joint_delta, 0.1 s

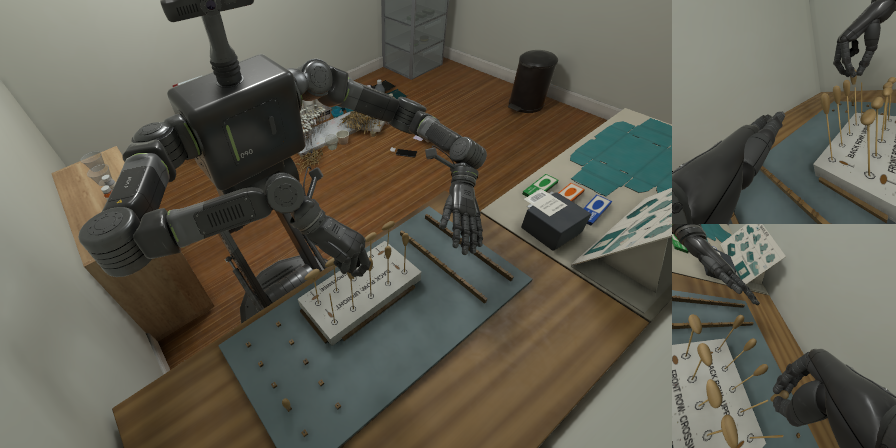R joints 97 33 -90 107 -115 65 -134, 504 -36 211, 8 -3 -100, 84 54 5, 4, tips 15 37 124, 23 52 124, 6 60 125, -10 43 56, -22 42 51. L joints 33 52 -26 91 101 -53 -20, 519 241 116, 3 -55 -84, -81 47 -34, 29, tips 56 -104 74, 27 -143 97, 4 -153 102, -18 -145 97, -40 -123 85. Torso joints 303. Base. Camera 929 -308 878, -59 35 -72, 60 80 -10

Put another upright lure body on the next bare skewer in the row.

R498499494517473504519496t499511496i500499500m500490495r500500500l500500500 L500500500500500500500499t500500501i500500500m500501500r500500500l500501500 B500500500
